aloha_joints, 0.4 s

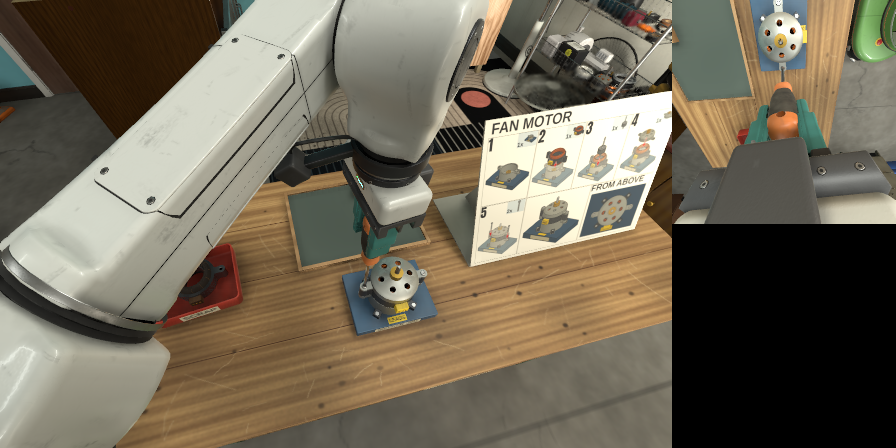R joints -71 81 80 116 -86 -103 38, 696 97 261, -1 2 -100, -99 -15 0, 31. Torso joints 487. Base. Head -12 56. Camera 512 181 576, 55 -11 -83, -20 -98 0
[-1.238, 1.420, 1.403, 2.027, -1.495, -1.805, 0.656, 0.33, 0.487, 0.000, 0.000, 0.000, -0.204, 0.973]

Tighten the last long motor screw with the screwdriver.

[-1.244, 1.429, 1.420, 2.034, -1.484, -1.774, 1.110, 0.00, 0.486, 0.000, 0.000, 0.000, -0.203, 0.973]
